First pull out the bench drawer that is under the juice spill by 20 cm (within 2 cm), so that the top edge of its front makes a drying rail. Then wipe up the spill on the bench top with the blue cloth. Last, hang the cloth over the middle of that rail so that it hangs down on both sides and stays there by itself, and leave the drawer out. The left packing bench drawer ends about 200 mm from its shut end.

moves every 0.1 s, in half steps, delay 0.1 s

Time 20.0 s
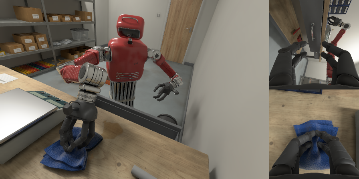C532 R461599317485581443403500525000t518498647i518507648m482512646r482487646e420579411 L552621438425517436487401489041t518528646i518472647m482472647r482528647e619635550

hold
hold
hold
hold
hold
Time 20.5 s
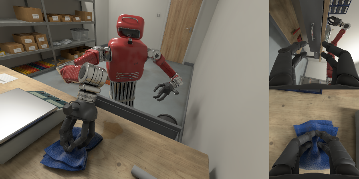C532 R461599317485581443403500525000t518498647i518507648m482512646r482487646e420579411 L552621438425517436487401489041t518528646i518472647m482472647r482528647e619635550

hold
hold
hold
hold
hold
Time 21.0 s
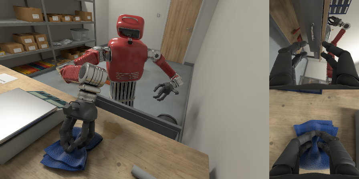C532 R461599317485581443403500525000t518498647i518507648m482512646r482487646e420579411 L552621438425517436487401489041t518528646i518472647m482472647r482528647e619635550

R504502512500496500500
R511504531500492500500
R521506555500490500500
R528508579502490500500
R532508586502490500500
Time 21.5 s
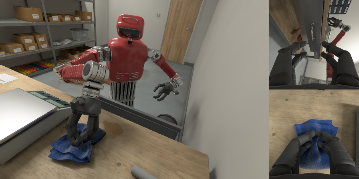C532 R465599328489580441402501519000t518498647i518507648m482512645r482487646e414582412 L552621438425517436487401489041t518528646i518472647m482472647r482528647e619635550

R531508580502488502500
R535508555504488501500
R545510527504488499500m500465479
R568510506502488500500
R592510490502488502500
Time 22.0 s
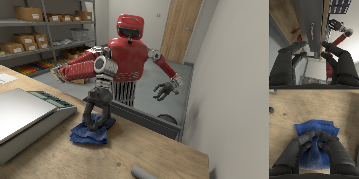C532 R476600339495580441400500509000t518498647i518507648m482512645r482488646e414584412 L551621438425517436487401489041t518528646i518472647m482472647r482528647e619635550

R608510477502488502500
R611510471500488500500
R595510475500488500500
R574510482500488500500
R538510494500488498500
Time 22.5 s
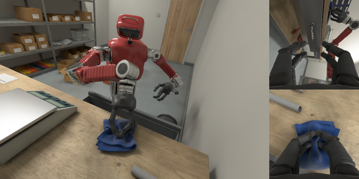C532 R501600334500581441400499499000t518498647i518507648m482512645r482488646e436580409 L552621438425517436487401489041t518528646i518472647m482472647r482528647e619635550

R496508511500488498500
R458510529500490500500
R424510542
R404510547
R398510548 L498498500
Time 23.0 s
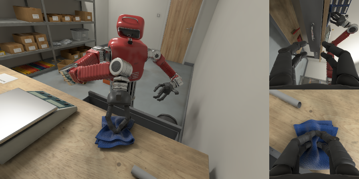C532 R488600341504580441400501493000t518498647i518507648m482511645r482487646e419583411 L552621438425517436487401489041t518528646i518472647m482472647r482528647e619635550

R412510544
R429510535
R469510519
R510512502
R550512486
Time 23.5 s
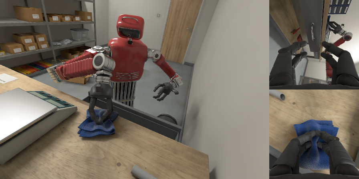C532 R476600348504581441400500494000t518498647i518507648m482512645r482488646e406585415 L552621438425517436487401489041t518528646i518472647m482472647r482528647e619635550

R585510475
R602510466
R606510465
R594510469
R575510476
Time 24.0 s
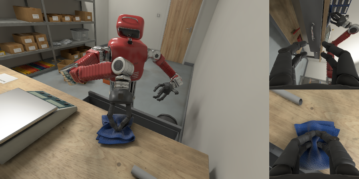C532 R500600340503581442400500494000t518498647i518507648m482512645r482488646e430582409 L552621438425517436487401489041t518528646i518472647m482472647r482528647e619635550

R535510489
R490510502
R452510514
R414510521
R391510525
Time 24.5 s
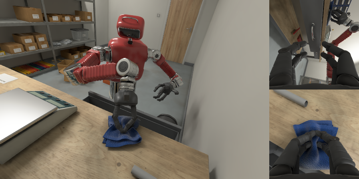C532 R495600341504581441400500493000t518498647i518507648m482511645r482487646e425583410 L552621438425517436487401489041t518528646i518472647m482472647r482528647e619635550

R384510524
R397510516
R415510503
R440512479
R460512452
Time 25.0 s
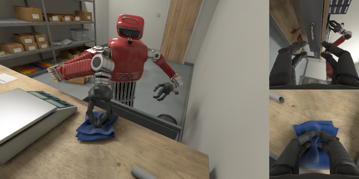C532 R472600343505581441400501493000t518498647i518507648m482511645r482487646e404584415 L552621438425517436487401489041t518528646i518472647m482472647r482528647e619635550

R472512423
R475512405
R477512406
R482512426
R486512450
